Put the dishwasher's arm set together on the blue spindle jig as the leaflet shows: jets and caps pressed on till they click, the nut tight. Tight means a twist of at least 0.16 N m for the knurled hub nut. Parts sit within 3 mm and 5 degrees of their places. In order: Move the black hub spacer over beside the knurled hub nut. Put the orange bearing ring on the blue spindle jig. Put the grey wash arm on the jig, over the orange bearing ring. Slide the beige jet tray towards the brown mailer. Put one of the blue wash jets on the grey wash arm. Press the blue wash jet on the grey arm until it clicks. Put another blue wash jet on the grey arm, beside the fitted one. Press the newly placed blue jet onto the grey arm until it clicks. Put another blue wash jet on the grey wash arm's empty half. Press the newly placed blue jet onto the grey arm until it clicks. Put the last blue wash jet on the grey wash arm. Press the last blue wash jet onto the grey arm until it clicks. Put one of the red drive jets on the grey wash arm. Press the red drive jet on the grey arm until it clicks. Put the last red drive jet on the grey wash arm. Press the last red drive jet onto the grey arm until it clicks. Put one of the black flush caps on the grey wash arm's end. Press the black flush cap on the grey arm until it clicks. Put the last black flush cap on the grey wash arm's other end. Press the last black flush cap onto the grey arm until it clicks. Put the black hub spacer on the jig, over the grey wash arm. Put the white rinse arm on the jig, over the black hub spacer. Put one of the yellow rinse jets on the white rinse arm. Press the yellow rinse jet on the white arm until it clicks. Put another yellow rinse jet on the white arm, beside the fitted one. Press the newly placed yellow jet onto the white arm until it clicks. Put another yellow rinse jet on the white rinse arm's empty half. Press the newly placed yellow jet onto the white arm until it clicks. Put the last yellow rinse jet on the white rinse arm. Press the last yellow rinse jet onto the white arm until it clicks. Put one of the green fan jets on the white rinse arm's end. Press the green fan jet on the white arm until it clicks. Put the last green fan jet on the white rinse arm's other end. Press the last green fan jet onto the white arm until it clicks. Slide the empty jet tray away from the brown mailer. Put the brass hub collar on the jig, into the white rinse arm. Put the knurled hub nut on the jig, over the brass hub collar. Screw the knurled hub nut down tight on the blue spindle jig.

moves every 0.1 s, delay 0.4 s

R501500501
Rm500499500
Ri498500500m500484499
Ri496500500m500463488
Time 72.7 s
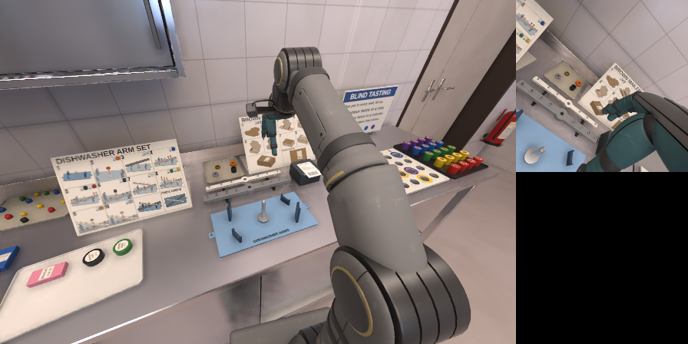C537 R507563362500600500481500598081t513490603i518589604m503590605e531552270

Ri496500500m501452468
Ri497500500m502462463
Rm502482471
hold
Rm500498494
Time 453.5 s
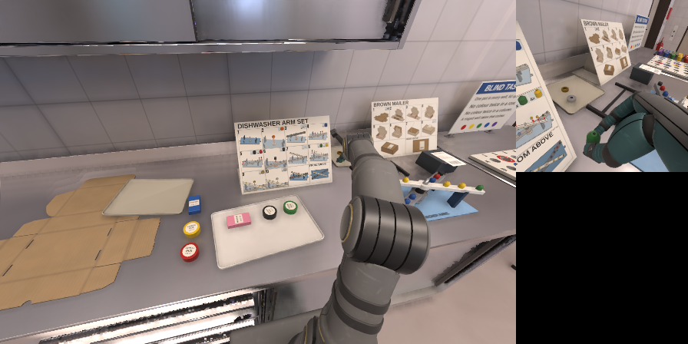C537 R582602398479582553593500537006t513526605i513551605m505537556e541557289

R546511485500509499500
R529507490
R515503495
R504501499500501500500
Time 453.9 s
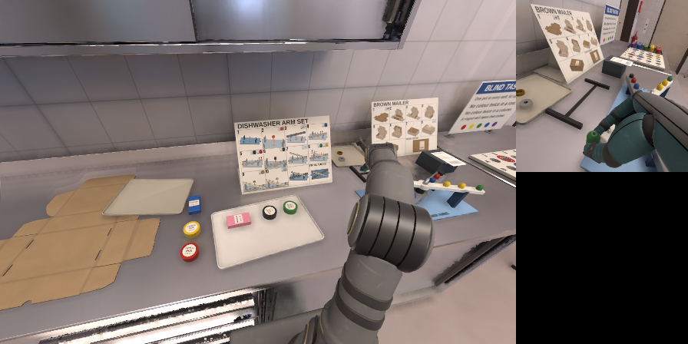C537 R607608390489582556598500518006t513526605i513551605m505537556e546559291

hold
hold
R500500500
R500501503500500501500
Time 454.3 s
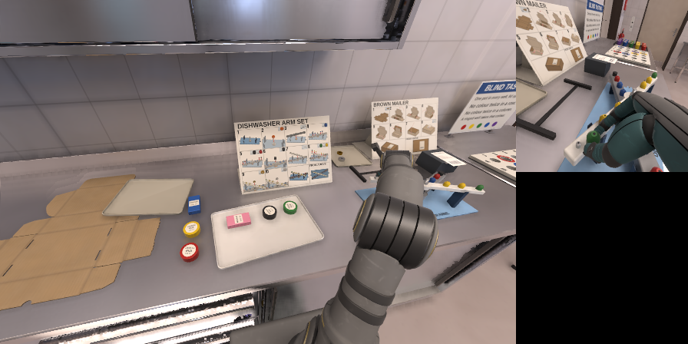C537 R616611387493582557599500512006t513526605i513551605m505537556e548560292

R499503509500500502500
R498506514500500503500
R498509515500500503500
R498511512
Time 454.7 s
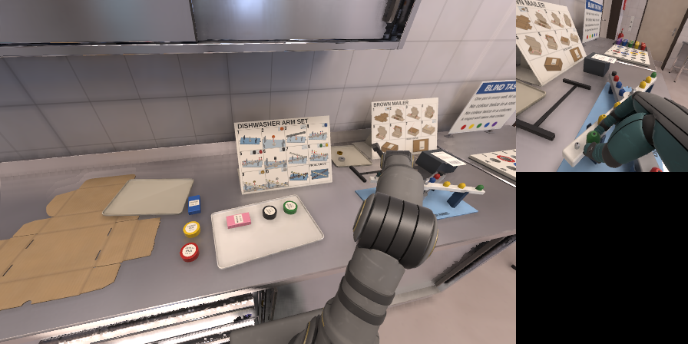C537 R616611387493582557599500512006t513526605i513551605m505537556e548561293

R499512507
R500509503
R500506501
hold
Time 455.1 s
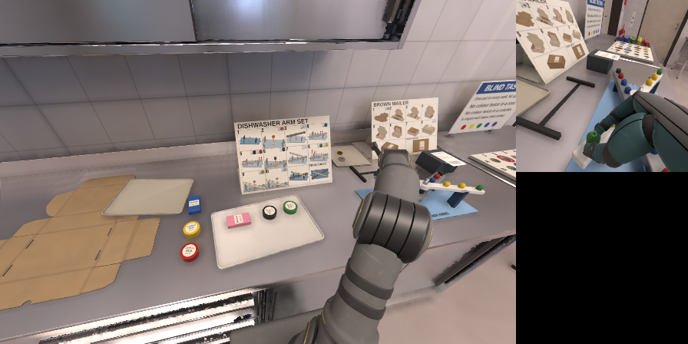C537 R616614392490582557599503512006t513526605i513551605m505537556e550563296

hold
hold
R500500500t500505498i501497499
R500500500500499501500t500502500i500499500
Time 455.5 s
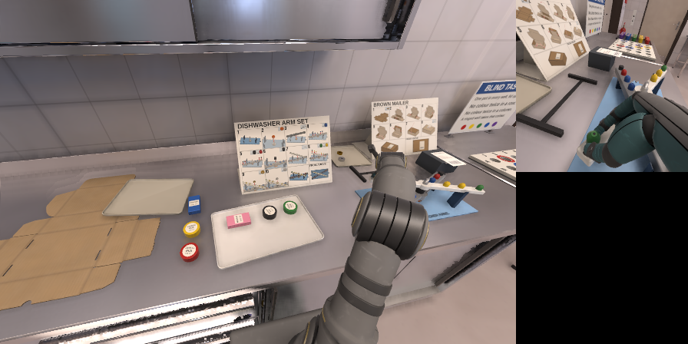C537 R616616392490582557599504512006t513526605i513551605m505537556e550564297

Rt500499500i500501500
R500499500500500500500t500498500
R500494500t500498500i500502500
R499488501t500497500i500502500
R500483500t500495500i499506500m500500501
